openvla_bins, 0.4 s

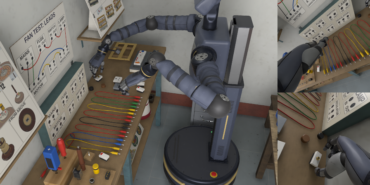R -260 -118 1917, -10 72 69, -53 55 -65, 38, tips 15 11 124, 15 83 126, 6 43 74, -10 40 66, -21 39 59. L -18 1 1403, 3 78 63, 99 8 -15, 0, tips 64 -96 80, 23 -80 105, 5 -84 111, -13 -78 106, -31 -69 91. Base. Camera 1947, -3 -78 -63

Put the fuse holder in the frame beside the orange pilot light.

129 135 132 128 128 128 101 128 128 128 128 128 128 128 128 128 128 128 128 128 128 128 128 128 128 128 128 128 0 128 128 128 128 128 128 128 128 128 128 128 128 128 128 128 128 128 128
